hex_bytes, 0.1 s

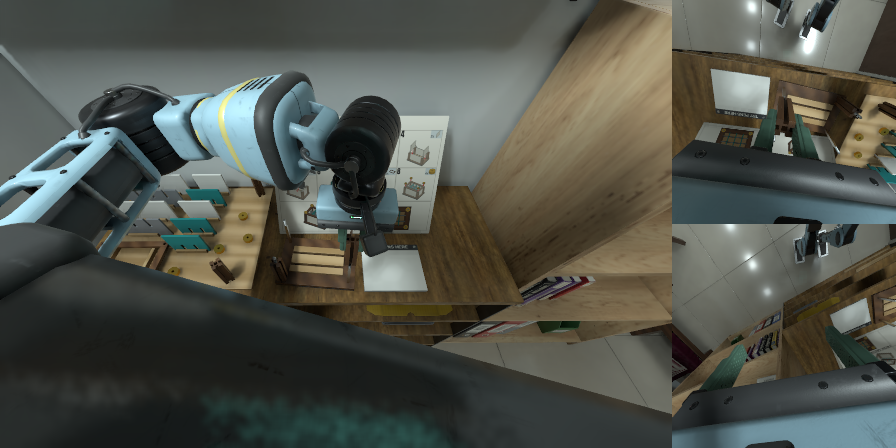R 366 183 57, 0 100 0, -97 0 26, 110. L 29 355 220, 0 100 0, -100 0 8, 22. Base. Head 15 53. Camera 543, 0 80 60, 100 0 0

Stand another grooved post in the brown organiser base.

8008008008008008000008007FF814800800800FF7800800800800800
